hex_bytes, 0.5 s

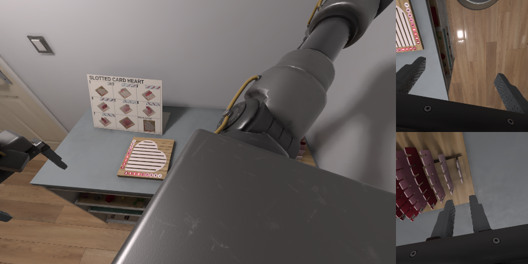R 251 584 460, 0 100 0, -10 0 -100, 24. L -344 338 140, 0 100 0, -41 0 -91, 110. Base. Head -66 49. Camera 732, 0 75 66, 100 0 0

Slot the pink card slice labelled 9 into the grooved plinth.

8D98178878018007EFC79800800800800800800000800800800800800
